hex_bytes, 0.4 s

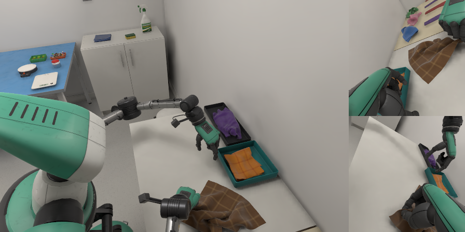R -10 744 403, 0 100 0, 31 0 95, 0, tips 15 44 123, 18 54 124, 7 45 63, -10 43 56, -22 41 51. L 97 699 620, 1 100 -1, -72 1 70, 43, tips 15 -7 124, 15 -87 125, 6 -43 74, -10 -40 66, -22 -39 60. Base. Camera 802, -3 63 78, 100 5 0

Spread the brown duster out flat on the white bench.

800800800800800800FFF8008008008008008008008008008008008008008008008DA6738C77F47F86D2AA08007AB8017FE8778018017F27F78017F17F5800800800800800800
